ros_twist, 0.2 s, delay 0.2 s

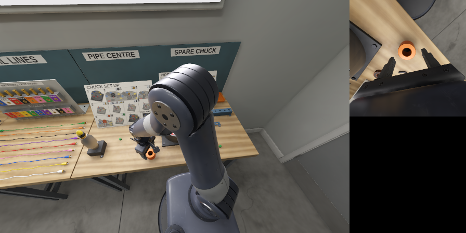R 302 268 68, 0 0 -100, -88 48 0, 74. Base. Head -5 50. Camera 17 148 699, 64 -6 -77, -9 -100 0

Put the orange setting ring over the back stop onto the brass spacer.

twist: {linear: {x: 0.006, y: -0.004, z: -0.043}, angular: {x: 0.00, y: 0.00, z: 0.00}}
gripper: {position: 0.074}
cmd_vel: {linear: {x: 0.000, y: 0.000}, angular: {z: 0.00}}
head: {pan: 0.00, tilt: 0.00}
